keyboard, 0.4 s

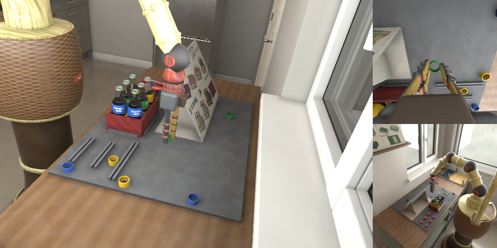R -13 564 820, -4 100 1, -23 0 -97, 30. Base. Camera 649, 5 53 85, 100 -9 0

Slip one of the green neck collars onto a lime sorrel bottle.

> a51 r69 w29 i2 j7 x4
